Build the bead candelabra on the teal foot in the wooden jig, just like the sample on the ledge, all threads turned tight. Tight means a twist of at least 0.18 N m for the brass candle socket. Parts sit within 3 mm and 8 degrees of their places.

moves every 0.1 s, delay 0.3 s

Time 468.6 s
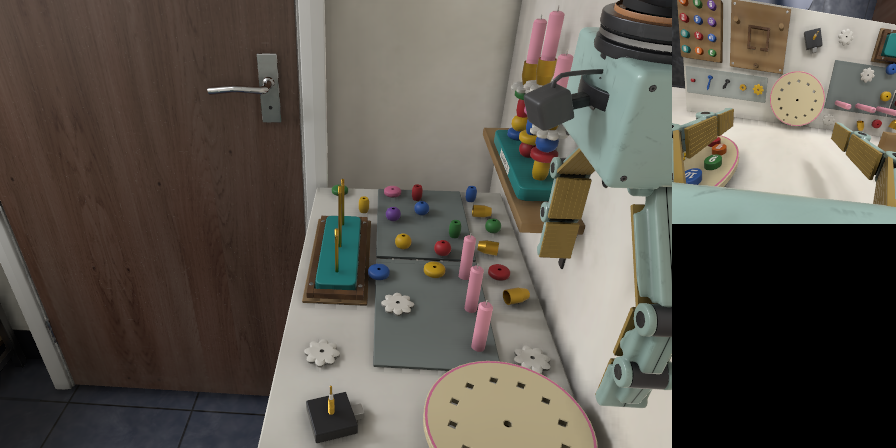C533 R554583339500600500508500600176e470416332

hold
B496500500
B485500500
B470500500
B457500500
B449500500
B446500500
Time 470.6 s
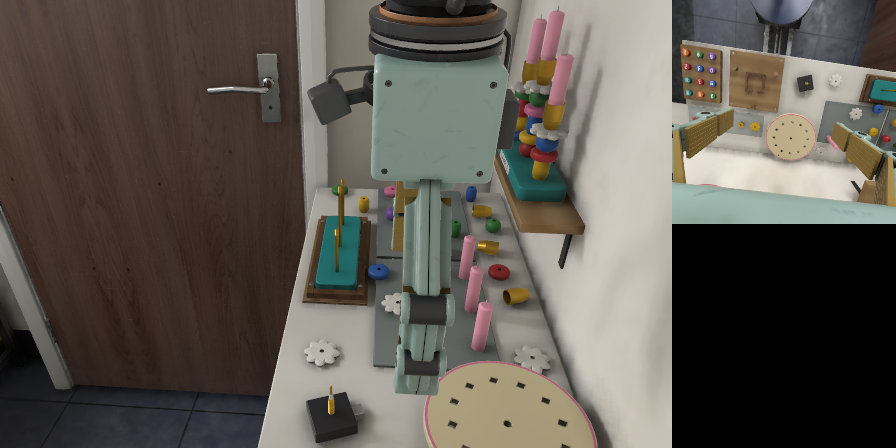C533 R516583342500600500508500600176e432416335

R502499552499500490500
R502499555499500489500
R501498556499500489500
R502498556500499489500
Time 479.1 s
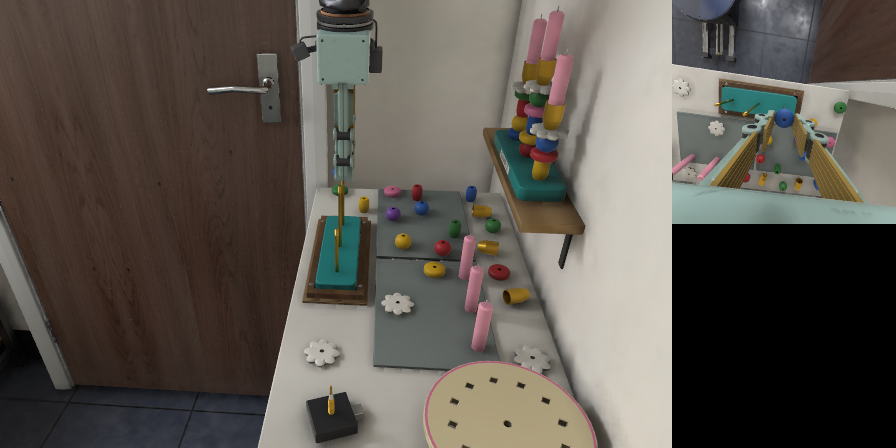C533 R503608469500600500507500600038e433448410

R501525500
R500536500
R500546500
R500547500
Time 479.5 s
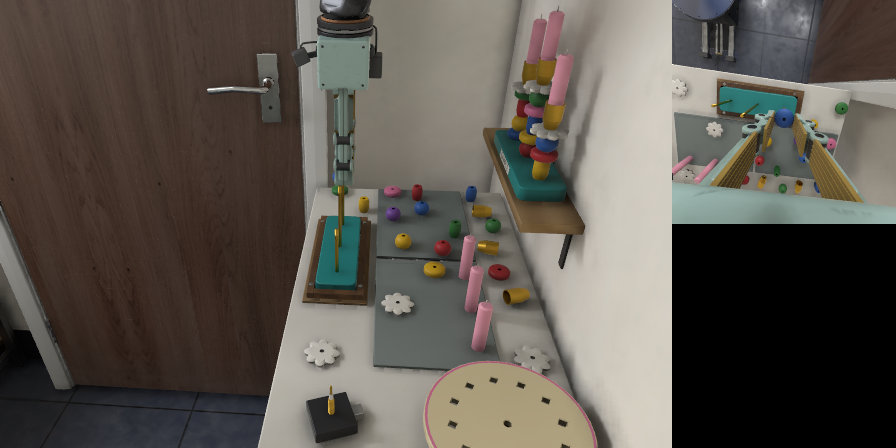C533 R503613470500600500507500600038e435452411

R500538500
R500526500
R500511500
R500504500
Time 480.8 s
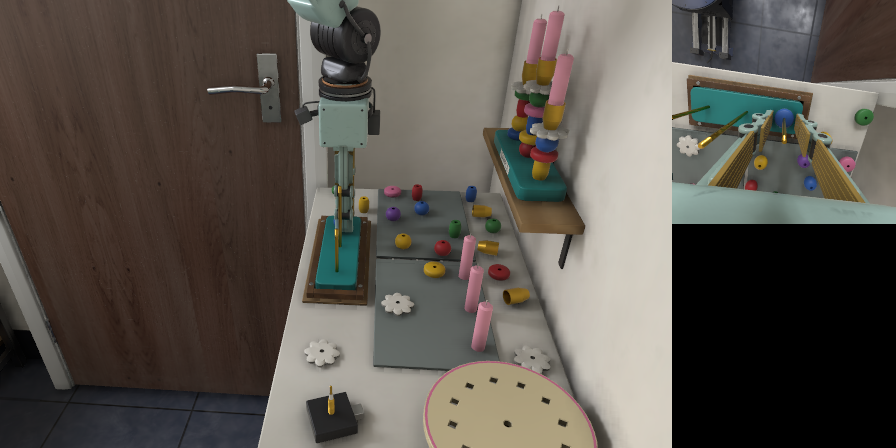C533 R503635470500600500507500600049e441464417

hold
R512491498
R526483495
R537483489500497498500
R543491485500493496500
R548497482500491495500
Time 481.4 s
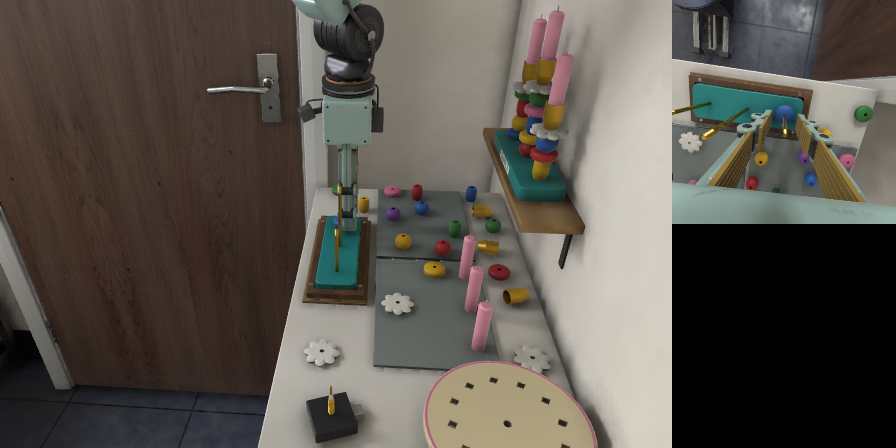C533 R510630468500600500507500600049e443464415

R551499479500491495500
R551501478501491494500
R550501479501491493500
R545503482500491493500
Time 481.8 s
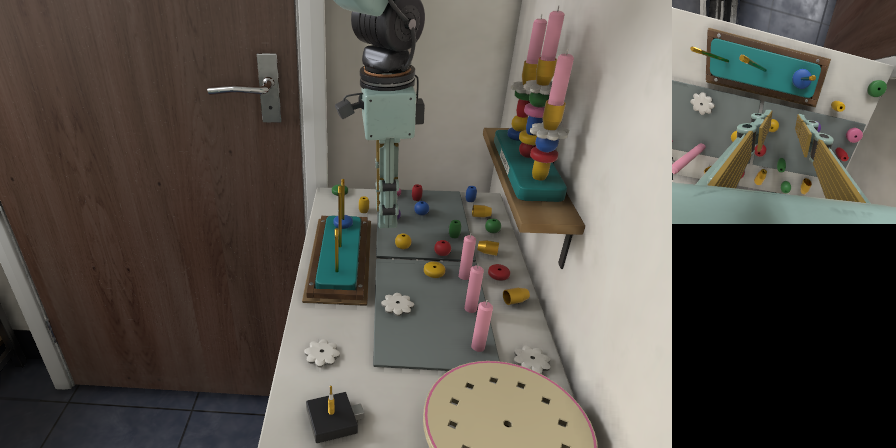C533 R531629460506600501494500600049e450468409

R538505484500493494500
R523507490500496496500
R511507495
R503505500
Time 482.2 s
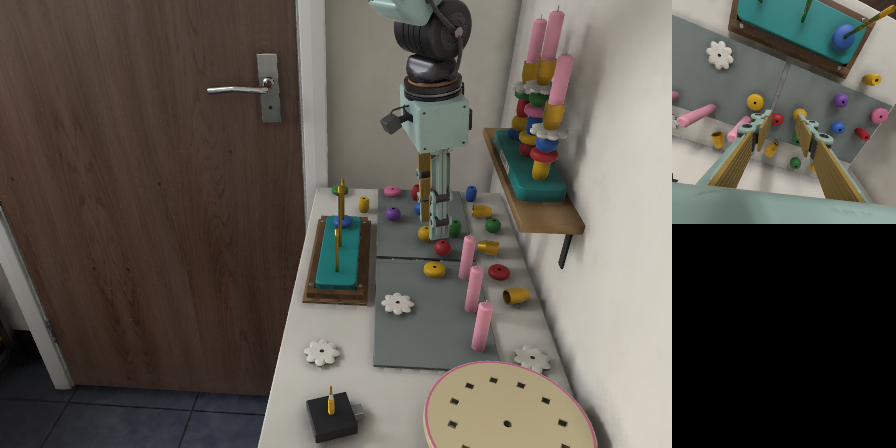C533 R547630454511599502483500599049e458473403

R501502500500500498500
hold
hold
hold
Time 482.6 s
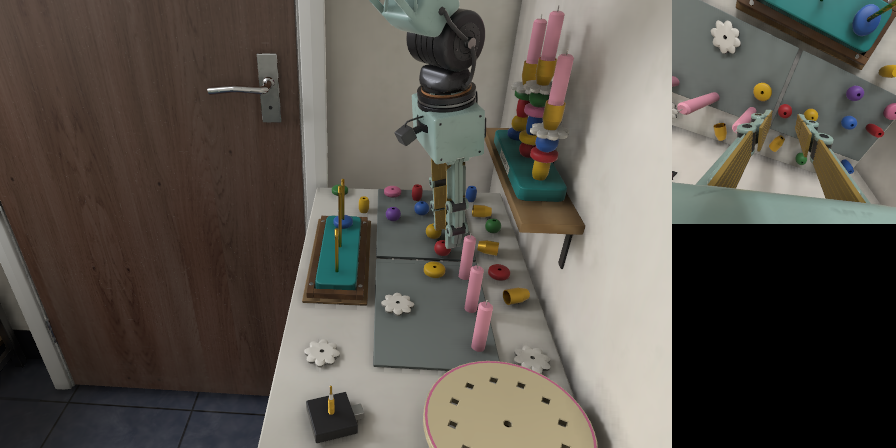C533 R550632452513599503482500598049e460475402

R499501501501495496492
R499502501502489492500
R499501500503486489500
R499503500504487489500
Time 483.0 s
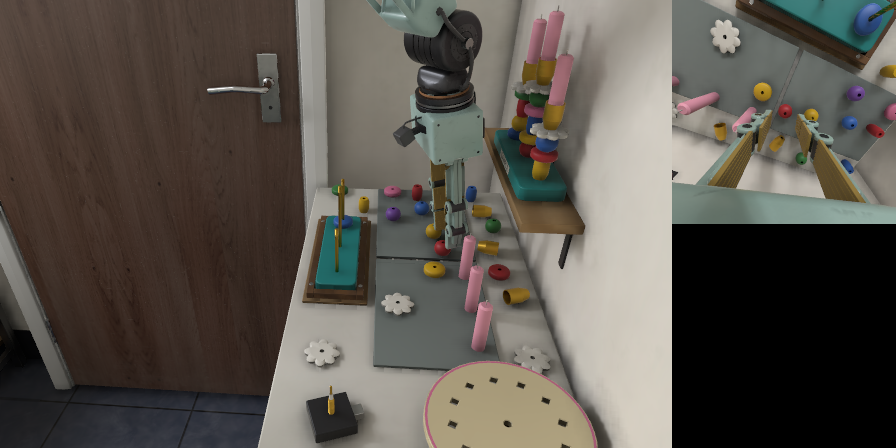C533 R550632453515599504479500598049e459474402

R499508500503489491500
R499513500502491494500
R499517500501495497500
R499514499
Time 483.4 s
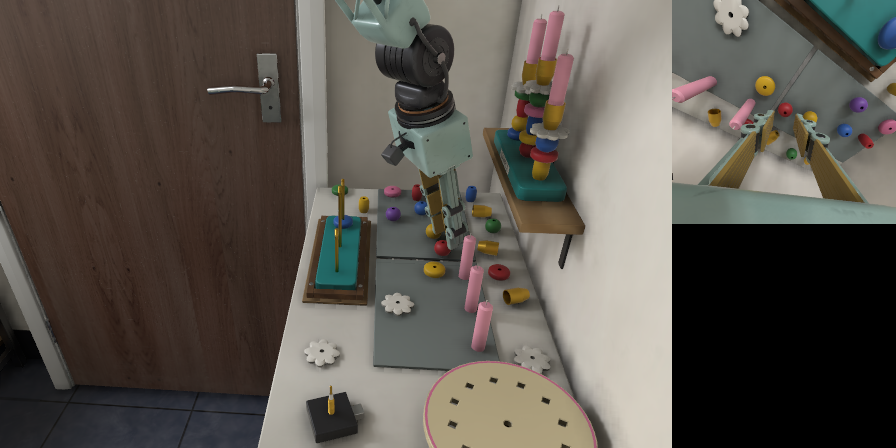C533 R549635453529595513459500591041e456468400

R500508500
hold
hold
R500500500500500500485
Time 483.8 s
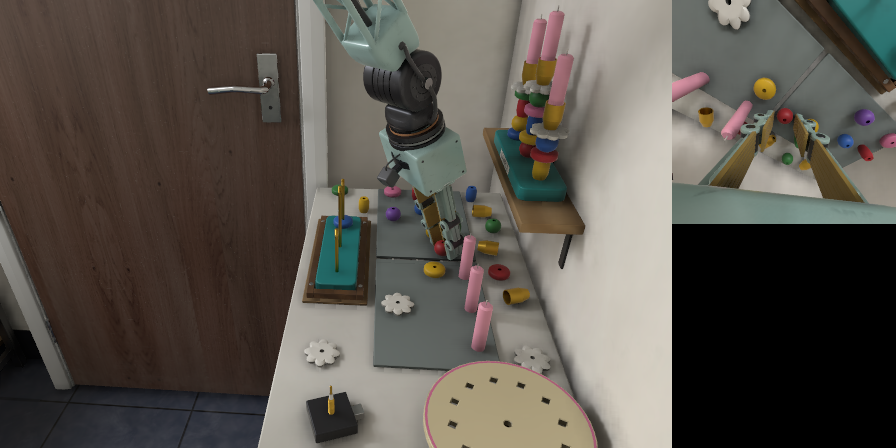C533 R549640453531594514457500590041e458470400

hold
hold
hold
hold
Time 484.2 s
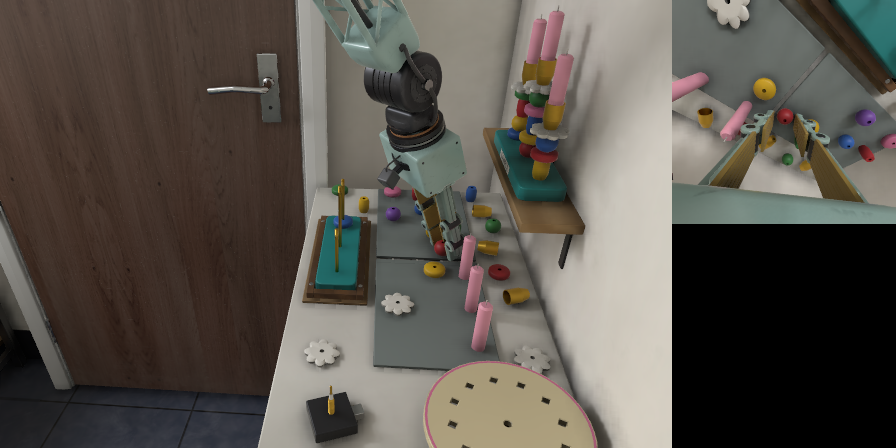C533 R549640453531594514457500590032e458470400

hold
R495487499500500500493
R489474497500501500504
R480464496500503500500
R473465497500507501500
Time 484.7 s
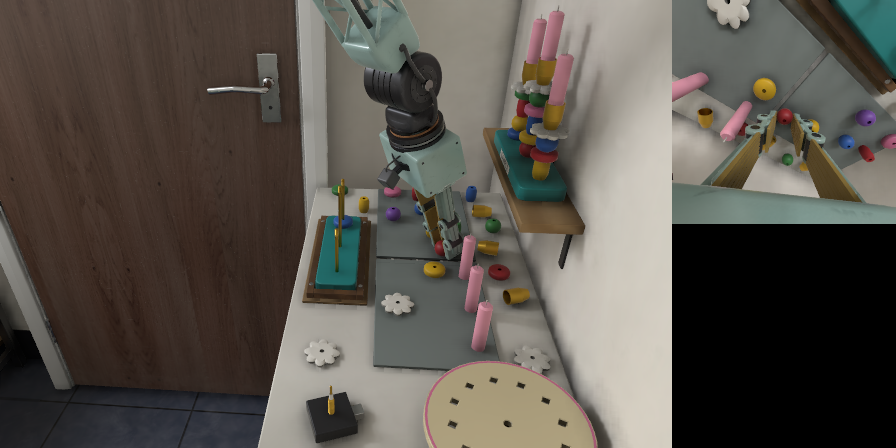C533 R549639452531594515457500590030e457469400

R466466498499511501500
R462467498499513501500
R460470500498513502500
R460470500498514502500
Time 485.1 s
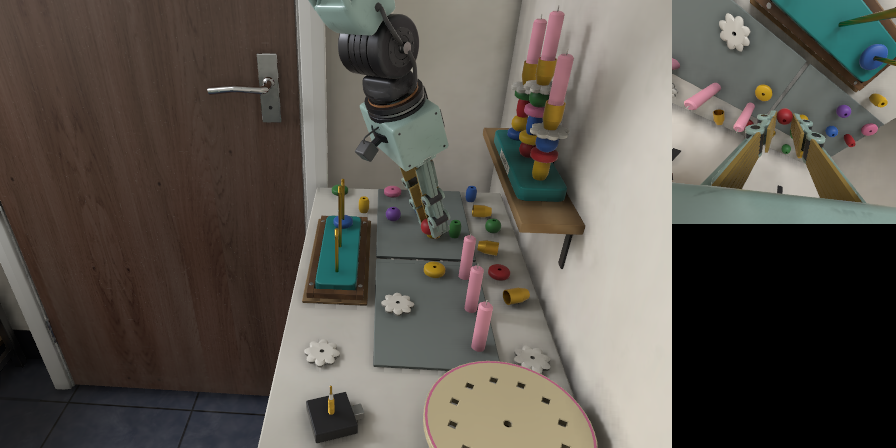C533 R538623451533593513465499594030e446453399

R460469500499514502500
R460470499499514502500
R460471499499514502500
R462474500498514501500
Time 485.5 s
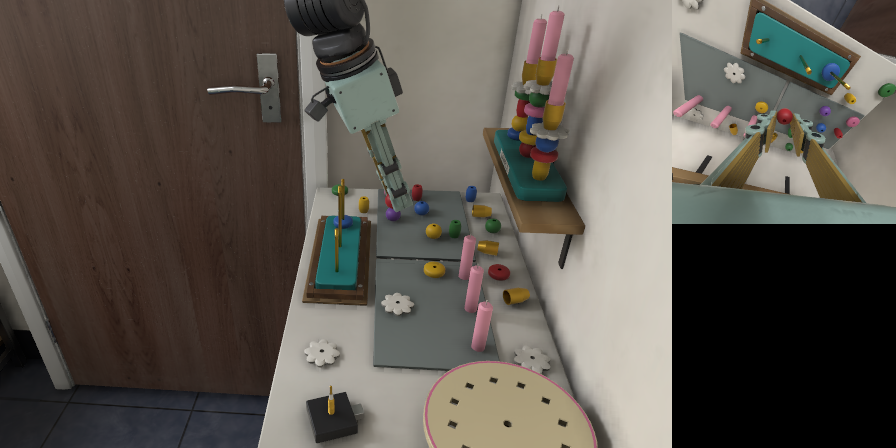C533 R518608451535593506487499599030e432439400

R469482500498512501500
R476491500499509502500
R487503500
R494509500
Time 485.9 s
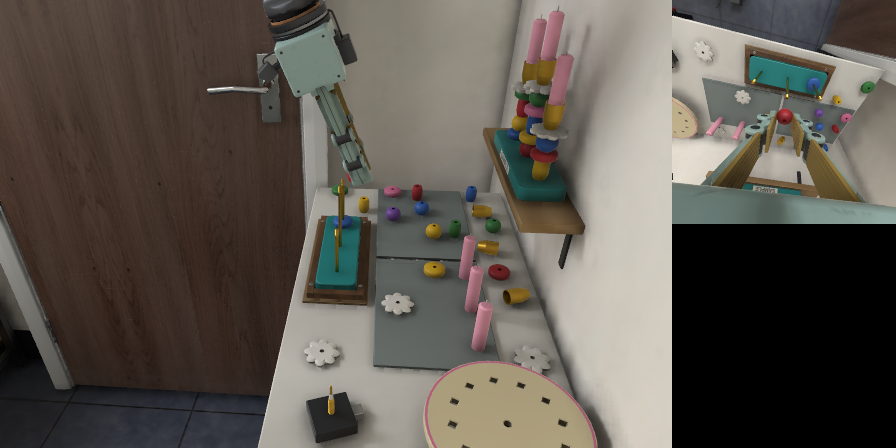C533 R505598451536593499503499600030e418429401

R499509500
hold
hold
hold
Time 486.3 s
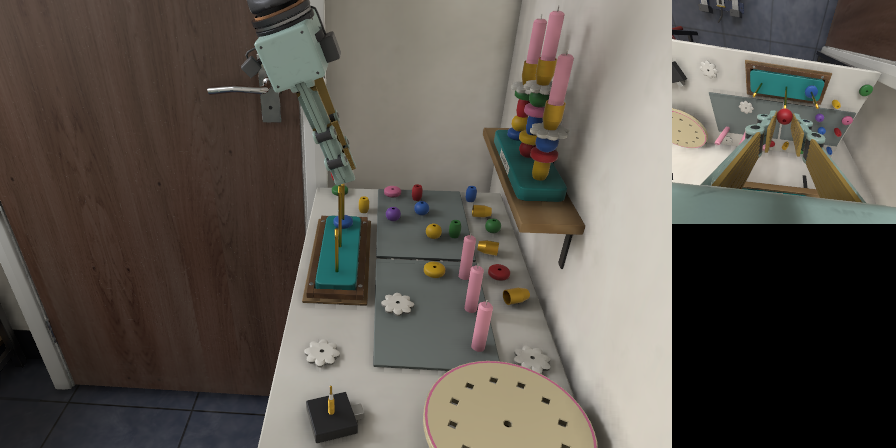C533 R501601451534594498507500600030e418430402

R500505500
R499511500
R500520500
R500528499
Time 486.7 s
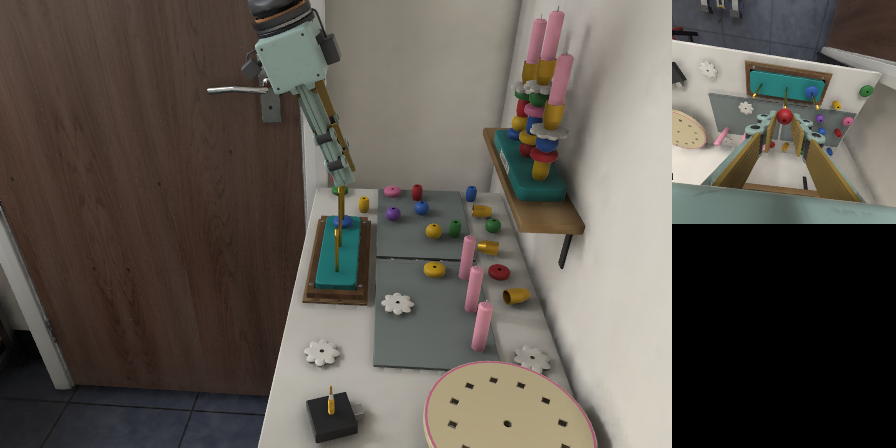C533 R501601451534594498507500600030e418430402

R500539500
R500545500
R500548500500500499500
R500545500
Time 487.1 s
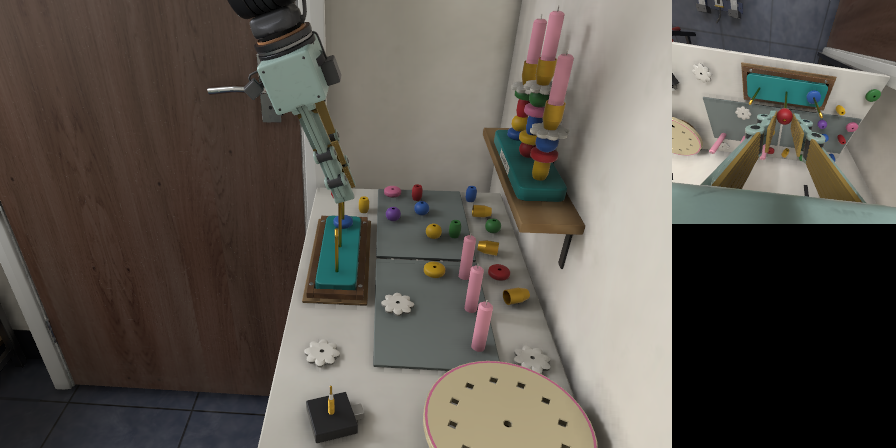C533 R501613451534594498507500600030e423437407

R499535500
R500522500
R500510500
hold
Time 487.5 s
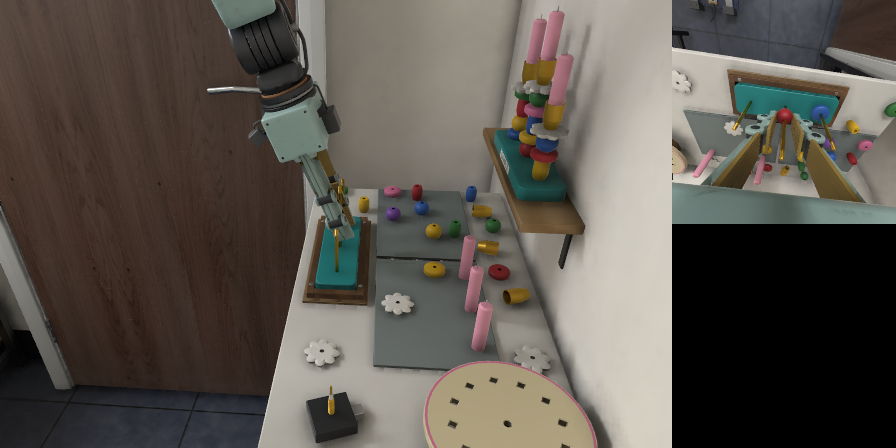C533 R501632451534594497508500600030e430449414

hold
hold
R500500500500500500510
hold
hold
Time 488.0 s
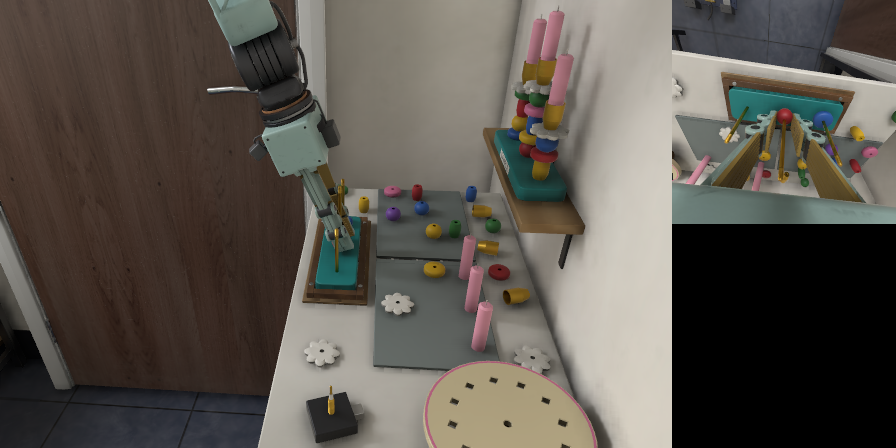C533 R501634451534594498507500600030e431451415

hold
hold
hold
R505487500
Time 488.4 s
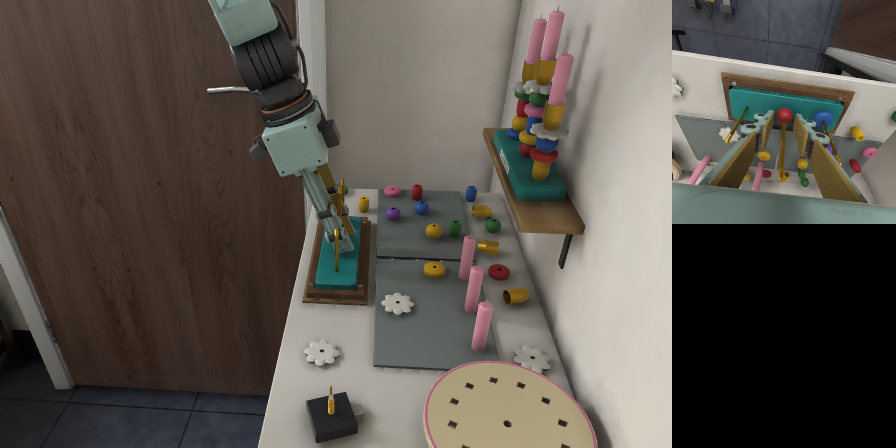C533 R501634451534594498507500600040e431451415

R511473499
R516463500500500501500
R519462503500498501500
R519468511499494502500
R520474518499491503500
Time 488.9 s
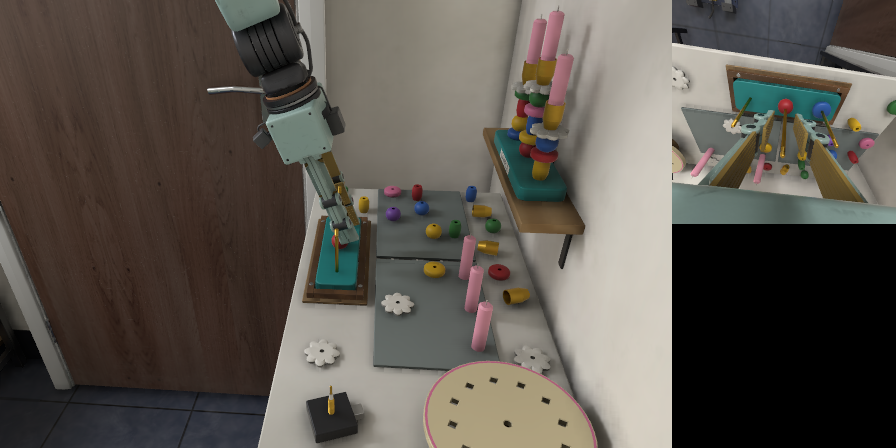C533 R505624451534594498507500600040e429445410

R518483526499488504500
R511490531499485505500
R504496538499483505500
R500501544499482504500
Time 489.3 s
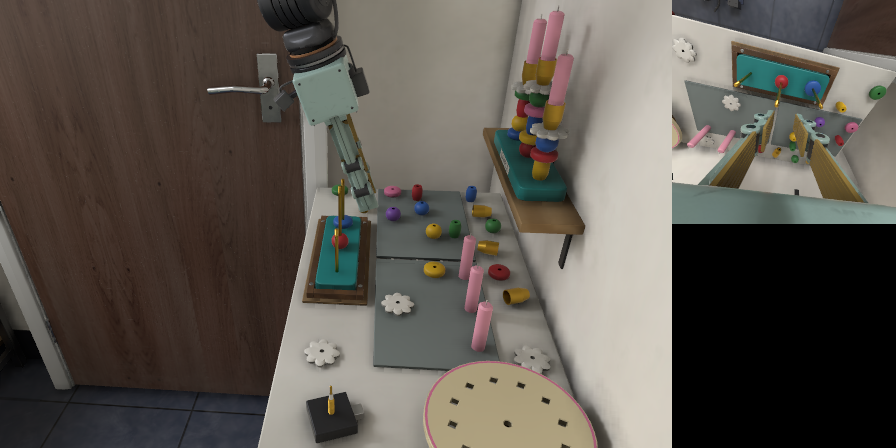C533 R514612459529596501492502600040e429443407

R499503545500482504500
R499506543500483505500
R501513541500483505500
R502525540500483505500
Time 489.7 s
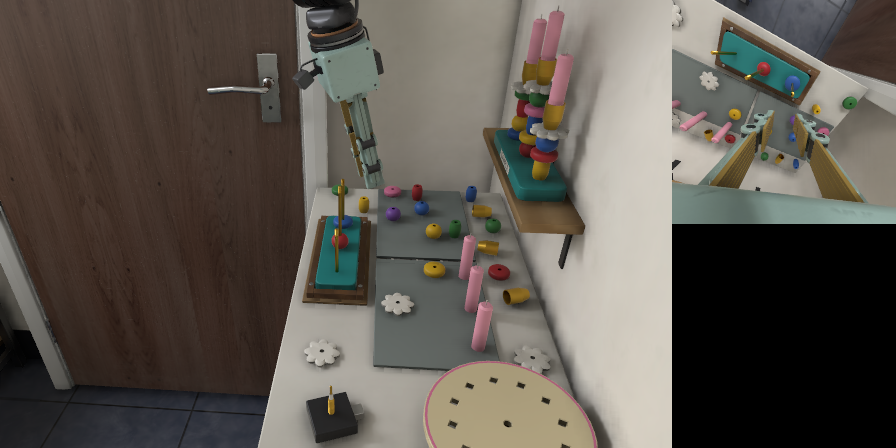C533 R514612478520598504467503594040e431450414

R503534532501486504500
R502540520502492502500
R501534509502496500500
R500523503
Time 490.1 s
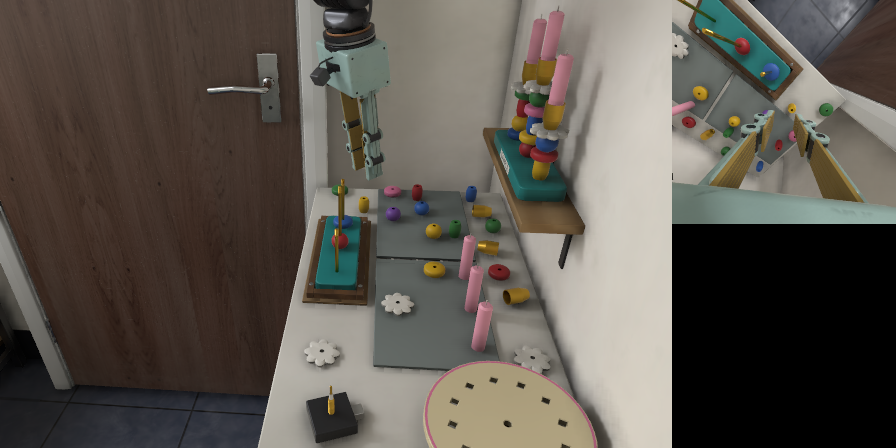C533 R514621492512599505448502586040e436465423

R500510500
R500503499
hold
hold
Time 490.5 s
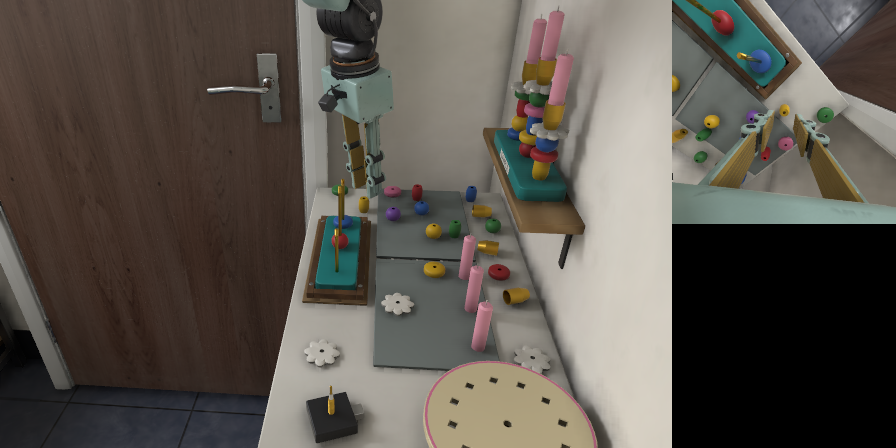C533 R514632494511599507445501584040e439472426

R500500499
R500506499
R501517500
R501523500
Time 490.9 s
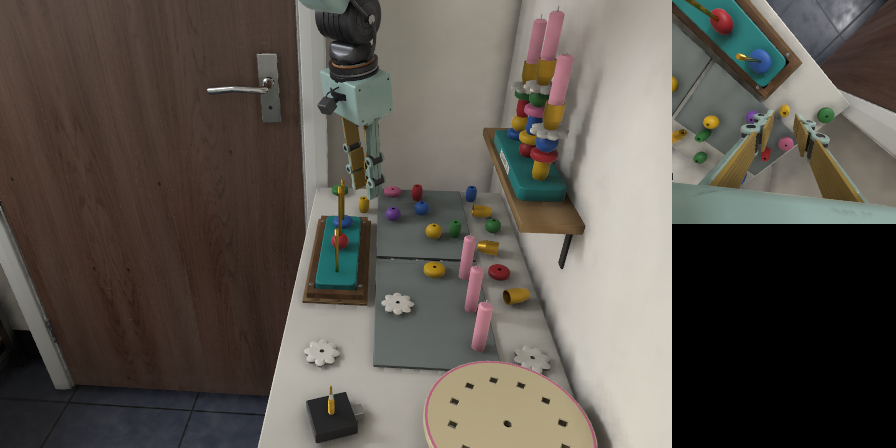C533 R514632494512599508445500584040e439472426

R500520500
R500510500
hold
hold
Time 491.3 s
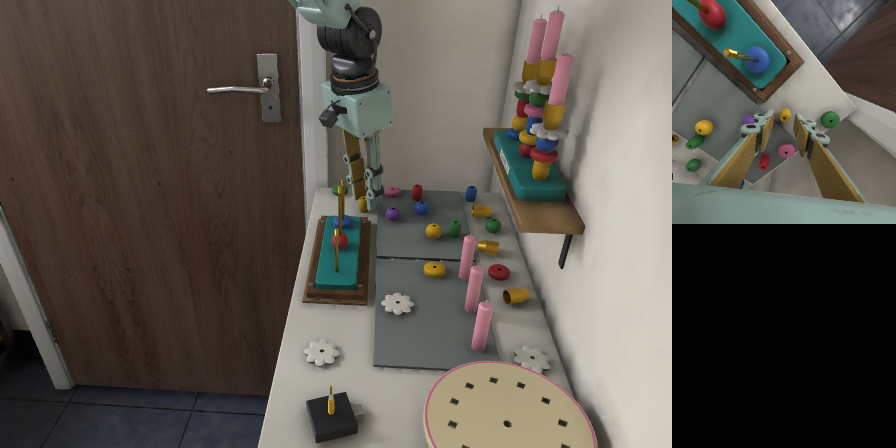C533 R515640494512599507445500584040e441477427

R500499500500500500476
hold
hold
hold
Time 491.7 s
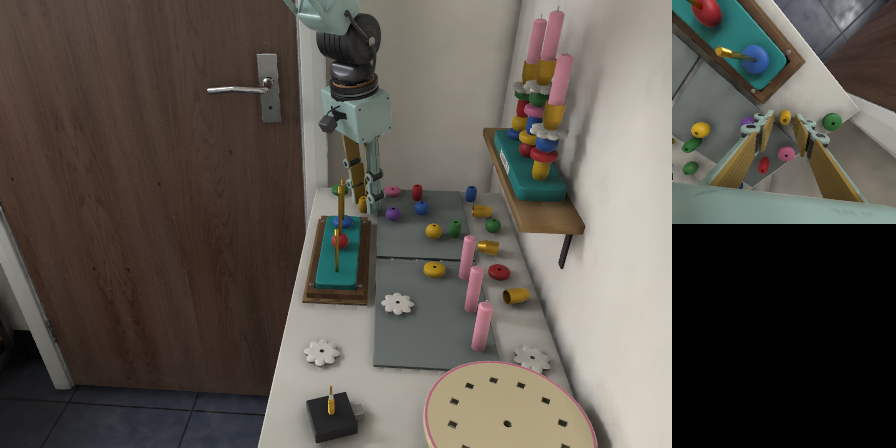C533 R515640494512599507445500584040e441477427

hold
hold
hold
R500500500500500500492
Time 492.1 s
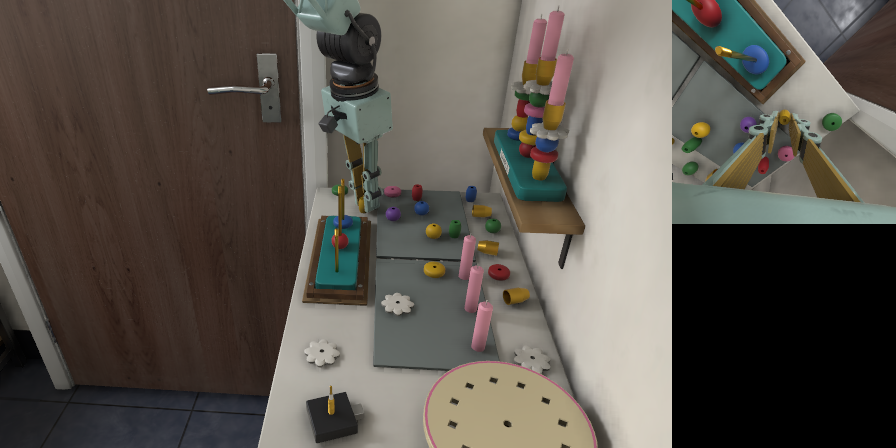C533 R515641494512599507445500584022e441477427

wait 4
R499487496
R498474490
R496463482
R495463477
R493461471
R492458468
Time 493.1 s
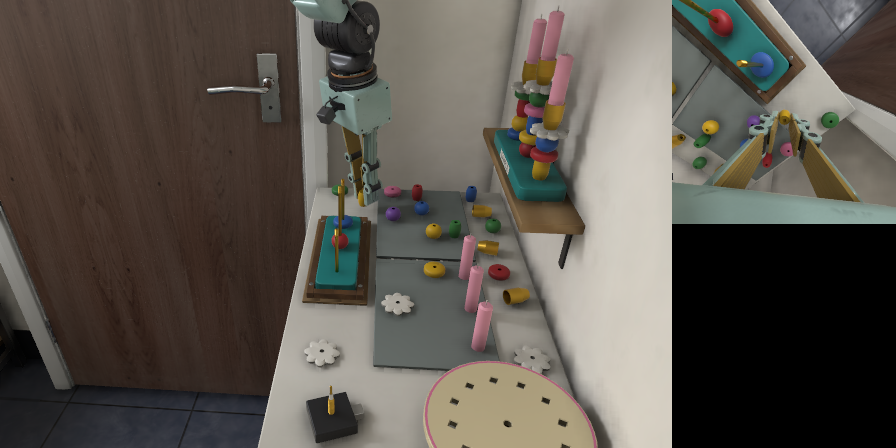C533 R513629489513599508445500584022e439468423

R492459467
R492461467
R493465467
R492470466
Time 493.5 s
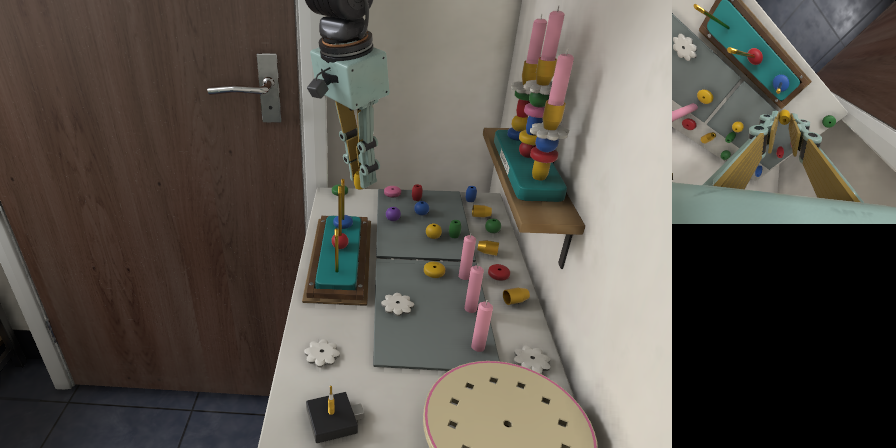C533 R510612476513599509445500584022e434451412

R491477462
R490483457
R489492452
R488500450
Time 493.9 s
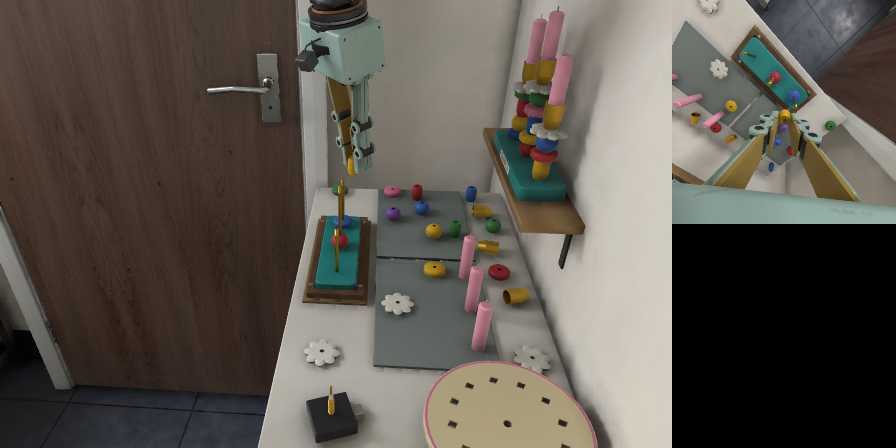C533 R507600460513599509445500584022e429437401

R489508453
R490512459
R493516471
R496518482
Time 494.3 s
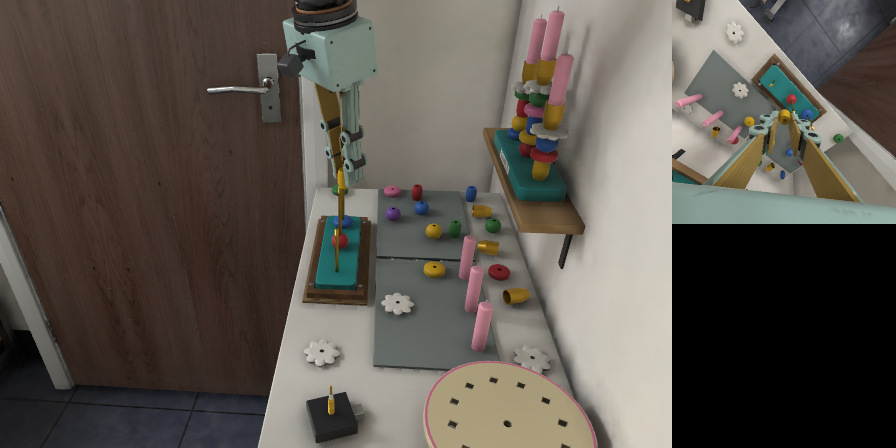C533 R502601440513599509445499584022e427429389

R498518492
R499516497
R500509500
hold
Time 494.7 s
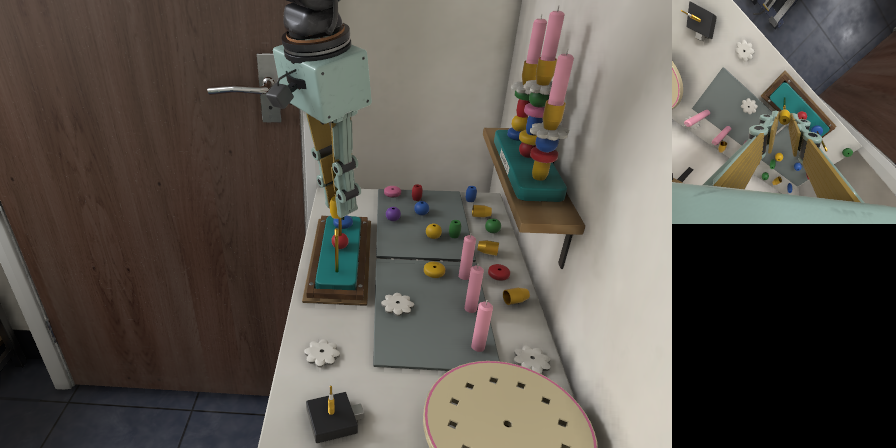C533 R500607433511599508445500584022e430430387

hold
hold
R500505500
R499511500
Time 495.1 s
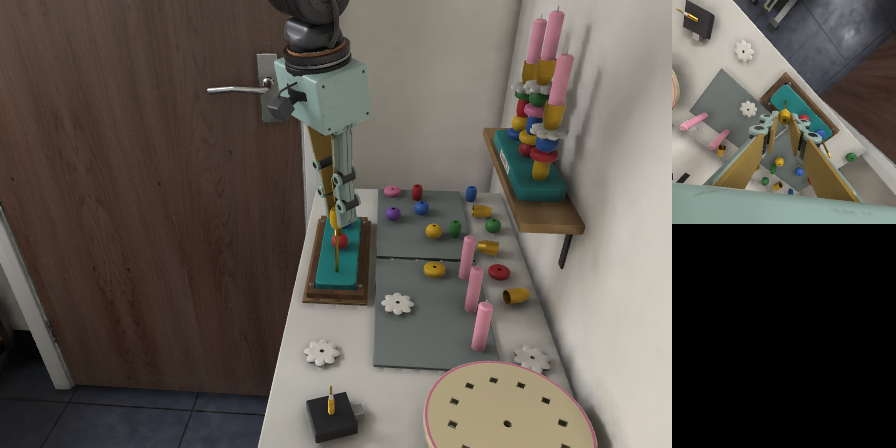C533 R500610433512599507445500584022e431431388

R500521500
R500529500
R500539500
R500543500
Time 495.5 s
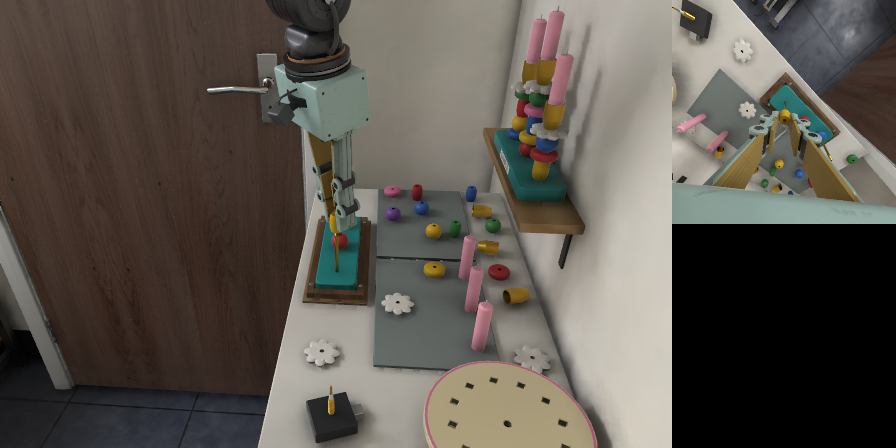C533 R500614433511599507445500584022e433434390

R500535500
R500523500
R499510499
hold
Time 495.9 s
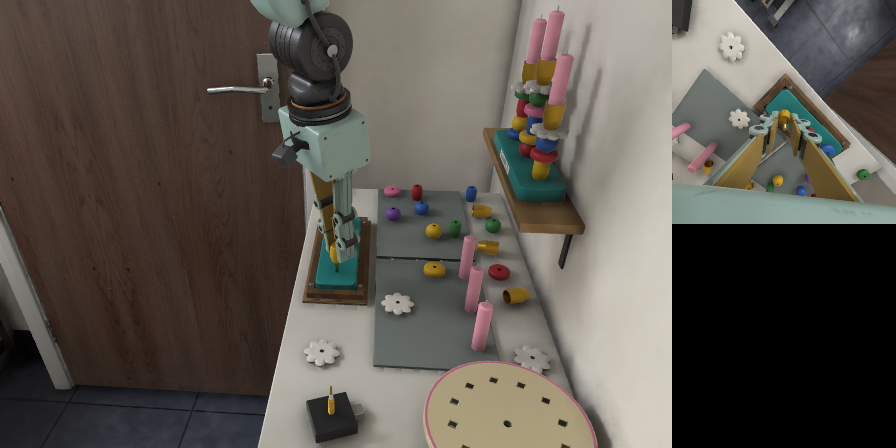C533 R500631433511599507445500584022e441445395

hold
R500500500
R500500500500500500510
hold
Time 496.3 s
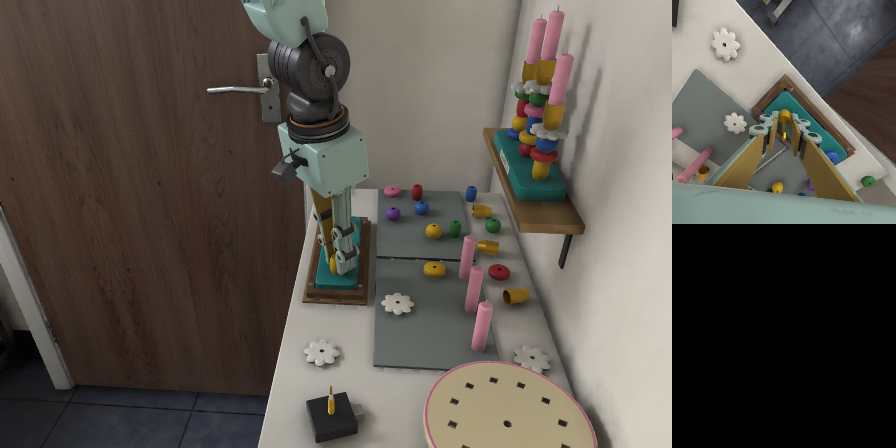C533 R500634433512599507445500584022e442446395

hold
hold
hold
hold
R500484500
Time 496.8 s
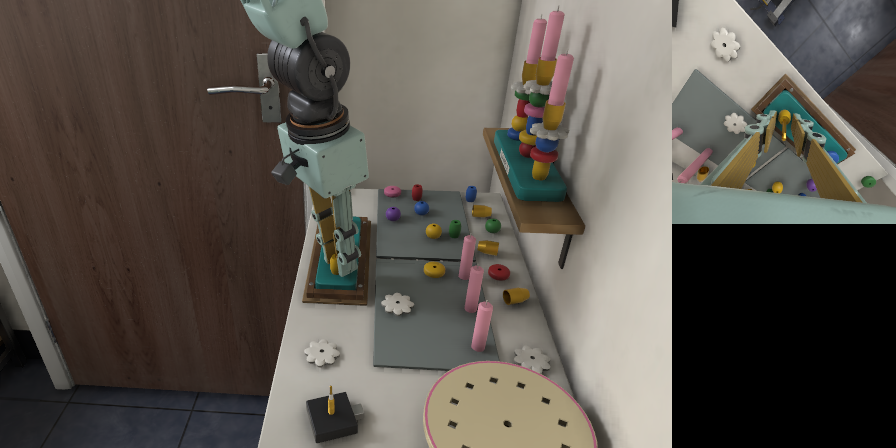C533 R500634433512599507445500584032e442446395

R500467500
R500452500
R502449502
R508450507500502501500
R515456513499505502516
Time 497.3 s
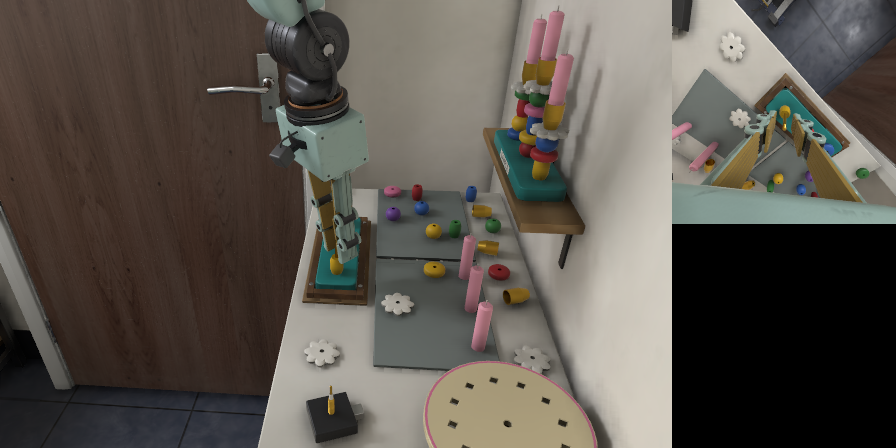C533 R500622433512599508445500584032e436438392

R524470522499509503500
R530484530499511504500
R535504535499512504500
R536520536499511503500
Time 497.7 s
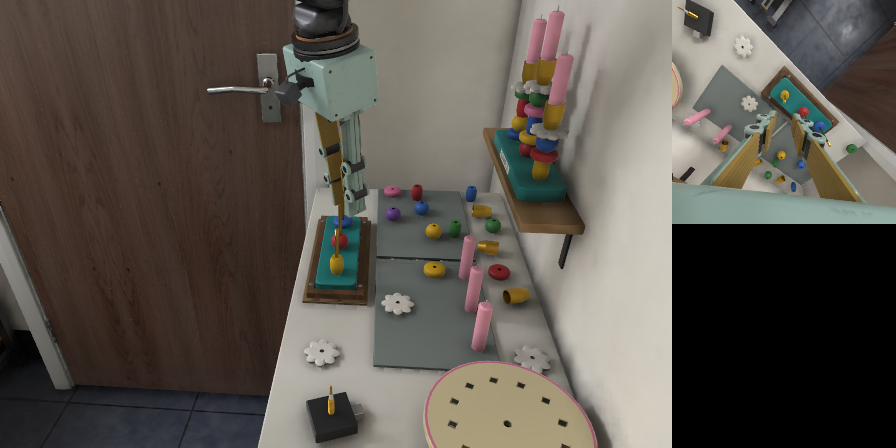C533 R507602440510599506453499589036e431432389

R535526530499511502500
R535523524500512501500
R538523522500513501500
R541526522500513501500
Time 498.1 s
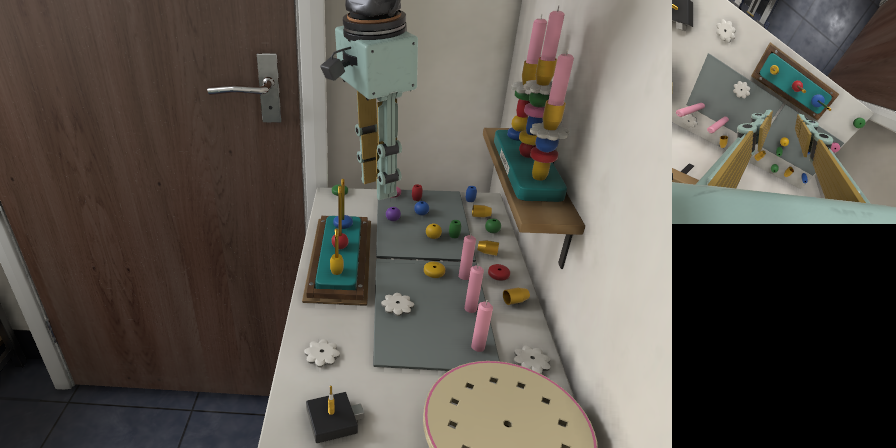C533 R520608452505600502467500594048e441448399

R542530522500513501500
R540530519501513501500
R531535515501509500500
R521538510501505499500
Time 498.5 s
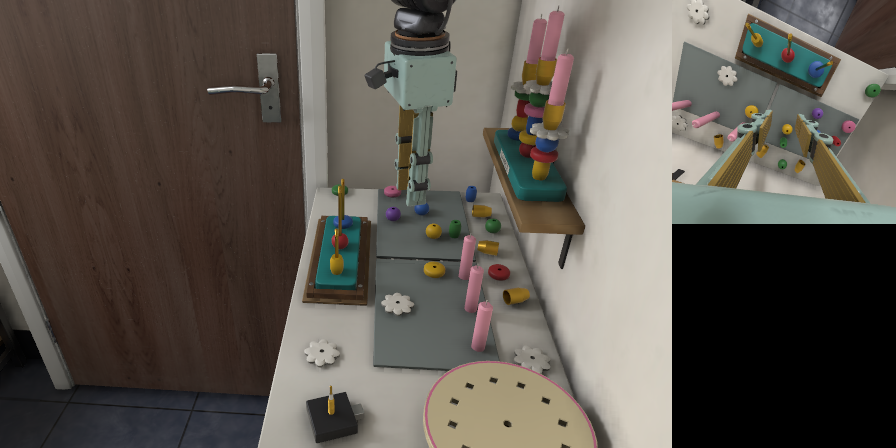C533 R537617462501600499486501599048e453470406

R511531505
R504519501
hold
R500502500
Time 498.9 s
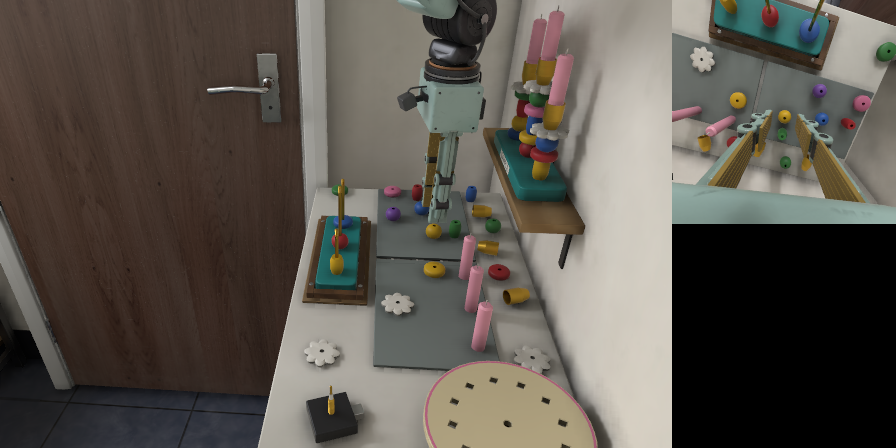C533 R546631467498600498495501600048e462489410

hold
hold
R501511500
R501521500
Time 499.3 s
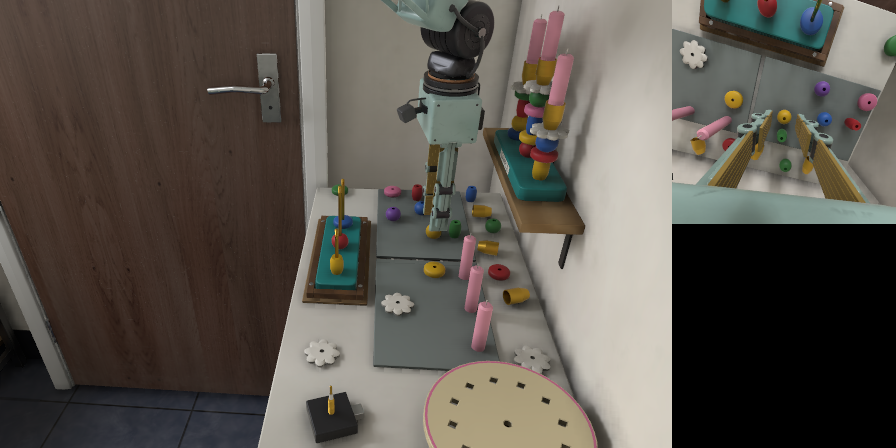C533 R546633466500600500495500600048e461489410

R501523500
R500514500
R500505500
hold
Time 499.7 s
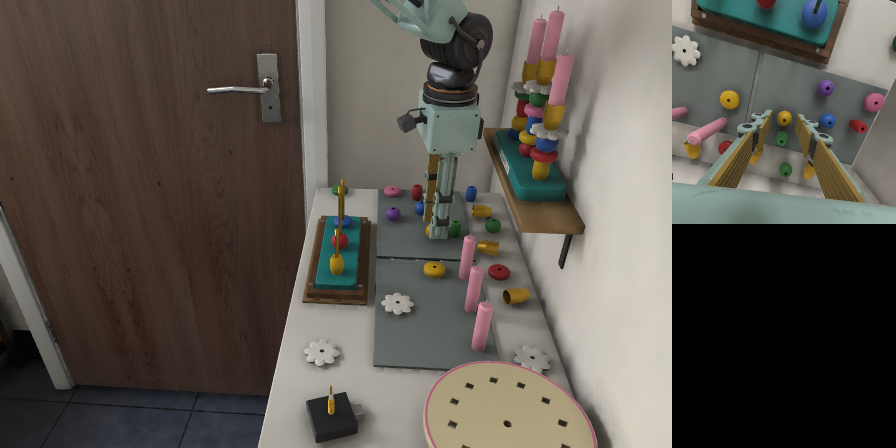C533 R547639466500600499495501600048e463493411

hold
R500500501500500500477
hold
R500500500
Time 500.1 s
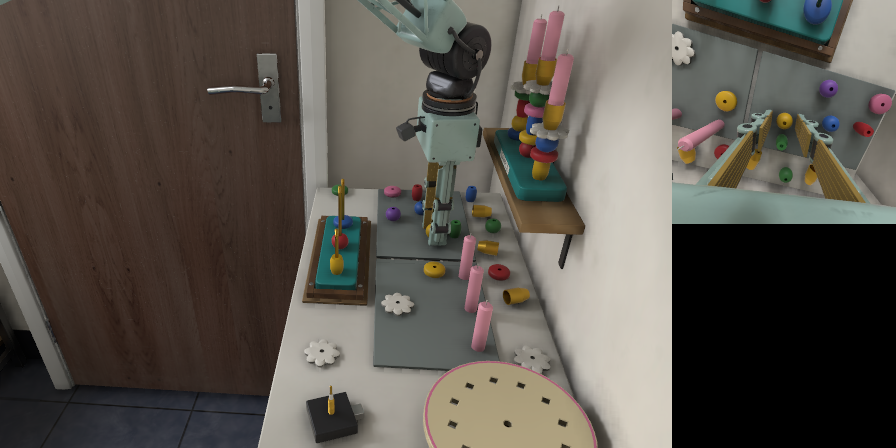C533 R547641466500600500495500600048e463494411

hold
hold
hold
hold
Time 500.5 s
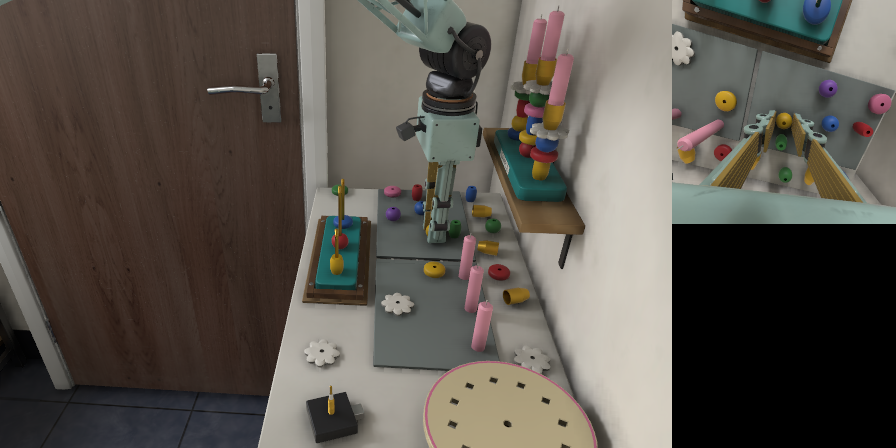C533 R547641466500600500495500600030e463494411

R500500500500500500494
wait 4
R494487501
R487475501
R477466502
R468470502
R460469503
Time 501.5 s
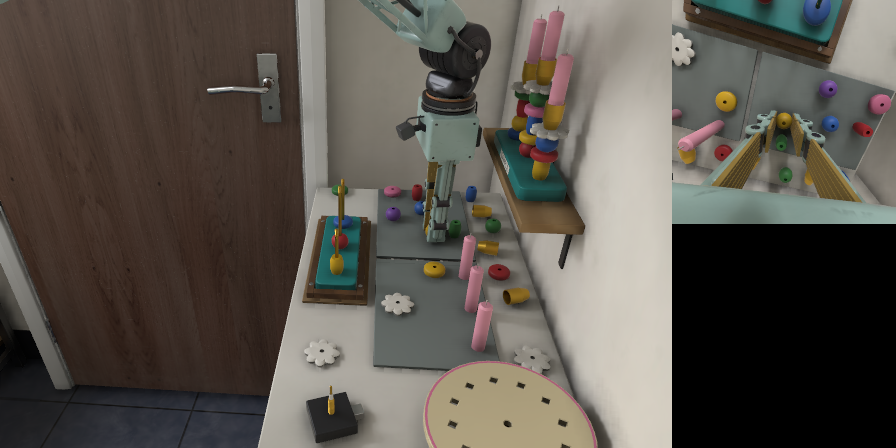C533 R545638467500600500495500600030e461488411

R457467503
R456467503499500502500
R456468503
R457468504
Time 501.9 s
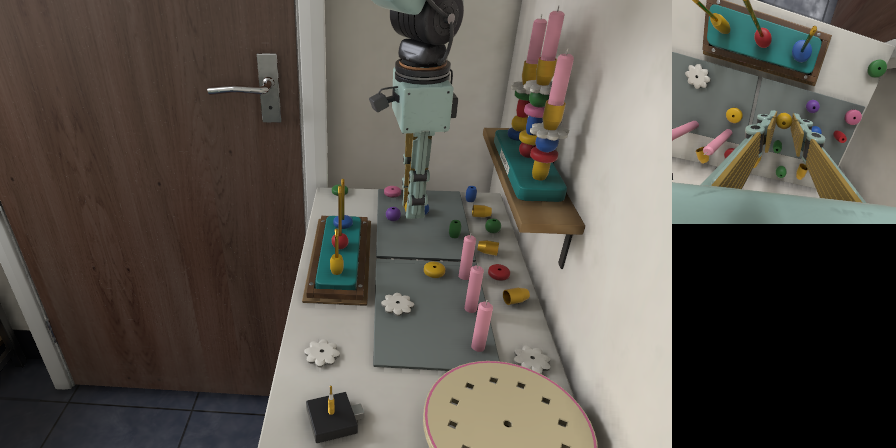C533 R528622468502600501495499600030e450468410

R459470503
R464478503
R472489502
R484501501
